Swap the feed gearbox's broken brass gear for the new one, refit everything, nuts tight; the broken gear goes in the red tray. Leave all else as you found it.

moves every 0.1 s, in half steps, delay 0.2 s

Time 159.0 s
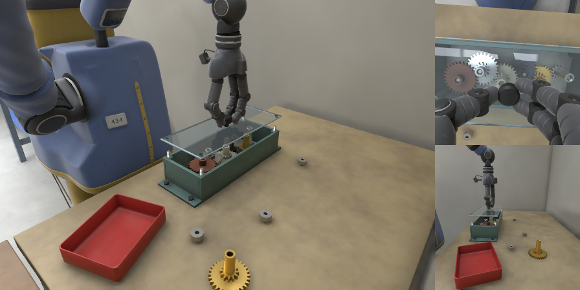C529 R505579430500600500567500574018t500478676i515519678m485518677e410475374

R504496501
R525496492
R551496483
R577498472e548506518
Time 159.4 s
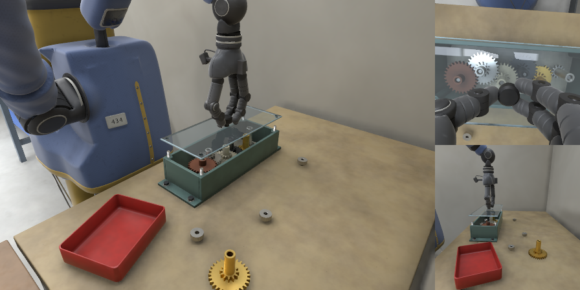C529 R505579430500600500567500574018t500478676i515519678m485518677e410475374

R594498465e559506528
R605496460e566508532
R609496459e571510535
R611496459e575514541
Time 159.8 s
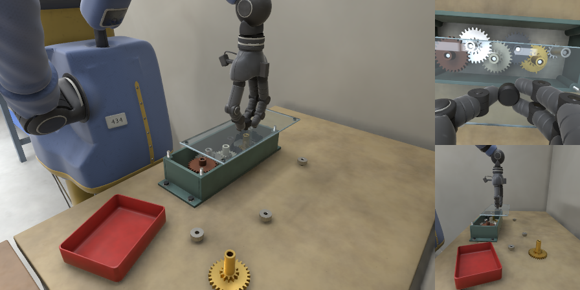C529 R520579424499600500567500574018t500478676i515519678m485518677e420476378

R611496459e578518544
R609496459e580520547
R609496459e583524551
R609502459e588532552
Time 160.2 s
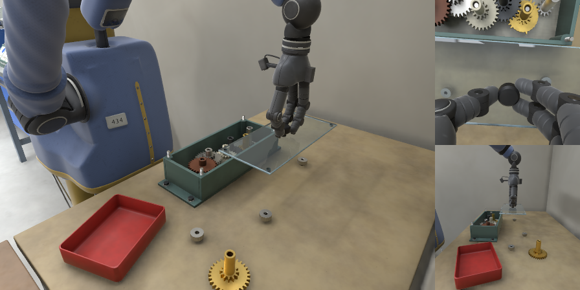C529 R543579414499600500567500574018t500478676i515519678m485518677e436478387

R602518463499500498500e586540544
R574552475e569550513
R544586485e549556481
R516600492e531556461
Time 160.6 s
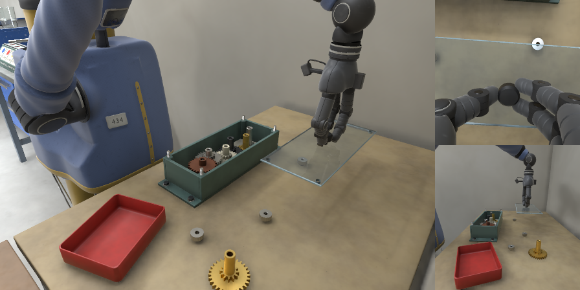C529 R563580406499600500567500574018t500478676i515519678m485518677e453484398

R504592499e520550458
R497572505e514540465
R499550504e510530477
R499532504e509522485
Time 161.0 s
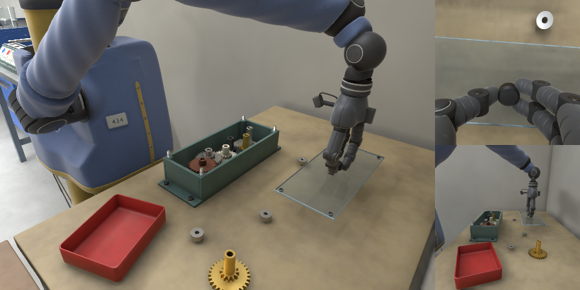C529 R572600403499600500567500574018t500478676i515519678m485518677e461495392

R499520502
R499508502
hold
hold
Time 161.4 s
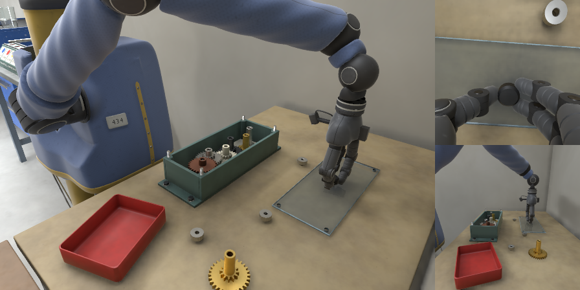C529 R572608403500600500567500574018t500478676i515519677m485517677e462499389

R501500502t500518493i500485494m500486495
Rt500508497i500493498m500494498
Rt500499500i500501500m500501500
Rt500498500i500502500m500502500
Rt500497500i500503500m500503500
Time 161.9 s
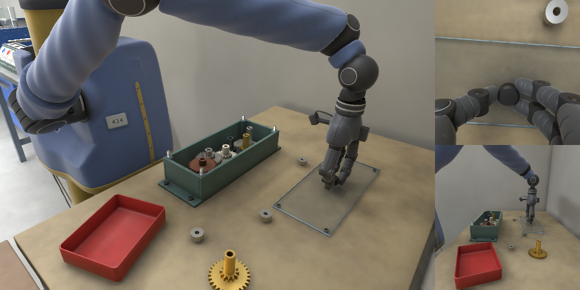C529 R572608403500600500567500574019t500477676i515519678m485518677e462499389

Rt500497500i500504500m500504500
R499498504t500495500i500507500m500508500
R499492504t500497500i500505500
R499476502t500498501m500505501
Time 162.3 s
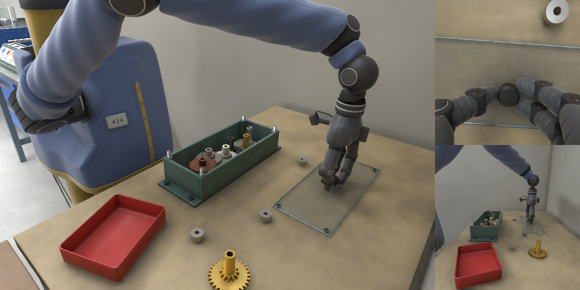C529 R572609403500600500567500574026t500474676i515523678m485521677e462499389

R499454502t500503501i500496500m500497501
R499422502m500497501
R491400504t500505500m500495500e482454536
R456404507t500501500i500501500m500499500e454446514
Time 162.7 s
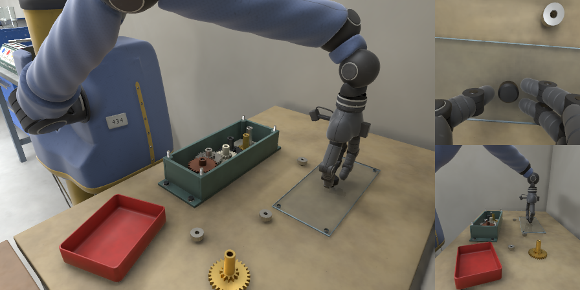C529 R571604403500600500567500574033t500471677i515527678m485527678e461497390

R417426507t500506498i500496499m500495498e427448482
R388458506t500503500i500497500m500497500e408460449
R376482507t500506498i500496499m500495499e403470436
R370496509t500513495i500491497m500490497e402480432
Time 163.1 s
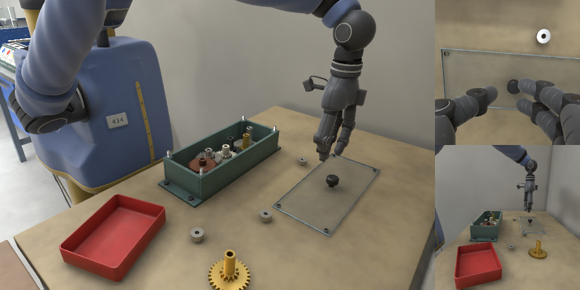C529 R563586404501600500567500574025t500476676i515523678m485523678e450486392

R371500511t500502500i500498500m500498500e403486436
R371500511t500506499i500495499m500495499e402490441
R371500511t500492503i500504502m500506502e403494445
R371500511e402496449
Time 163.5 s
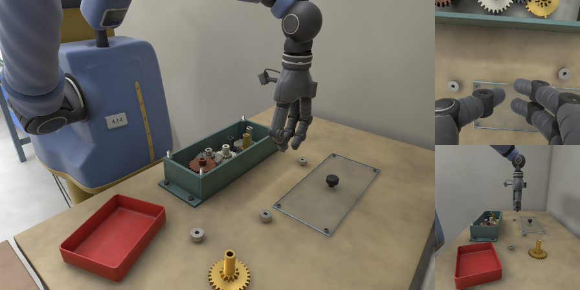C529 R540584405501600500567500574008t500485673i515517676m485515676e428480378

R371498511e399500454
R373502510i500502501e402504457
R379506511e407508460
R407518510e435514465
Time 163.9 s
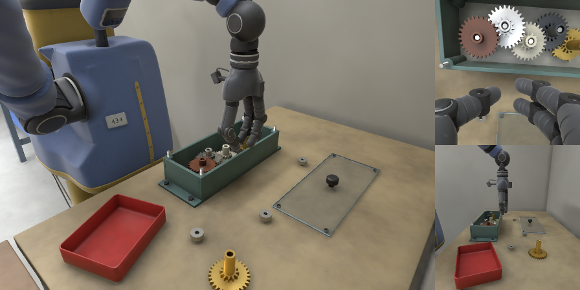C529 R510584407501600500567499574018t500479676i515519678m485520678e406478368

R442528507e464518472
R474524505
hold
hold
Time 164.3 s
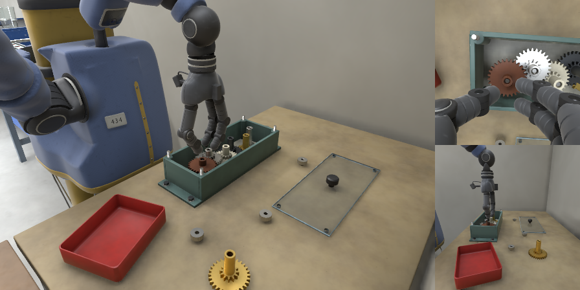C529 R490588408501600500567499574020t500478676i515520678m485520678e391480361

hold
R499510502
R499522502
R499528502
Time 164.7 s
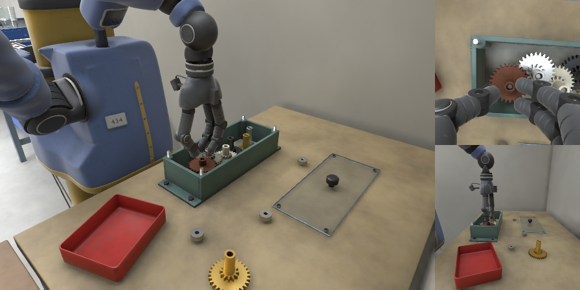C529 R489589408500600500567500574020t500478676i515520678m485520678e391481360

R499526504t500503500i500496500m500497500
R499518504t500504500i500495500m500496500
R499510502i500495500
R499504502t500504501i500495500m500496501
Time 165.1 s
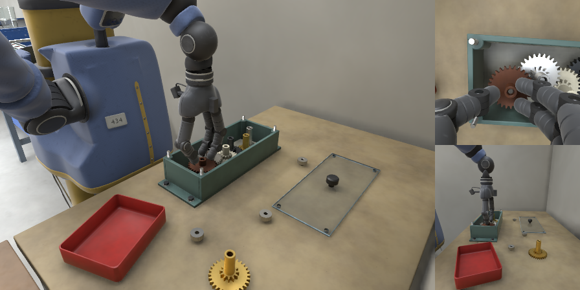C529 R489595409500600500567500574019t500479676i515520678m485520678e393483358

R501504502t500504501i500495500m500500501
Rt500504500i500494500m500501500
Rt500501500i500494500
R499500502t500501499i500497499m500498499
